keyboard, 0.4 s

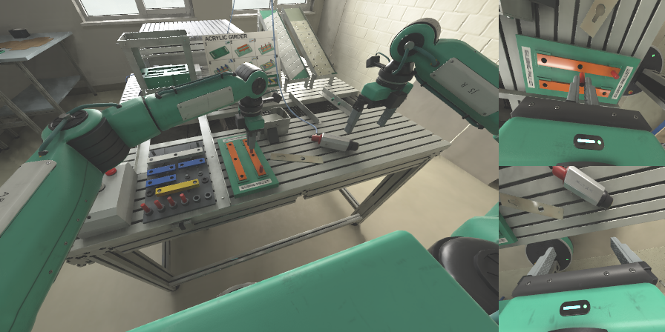R 349 300 442, 1 100 0, 95 -1 30, 110. L 5 390 463, 1 100 -2, 32 -2 -95, 10. Camera 481, 0 74 68, 100 0 0

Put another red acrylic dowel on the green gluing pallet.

L> d6 f8 w6 x10
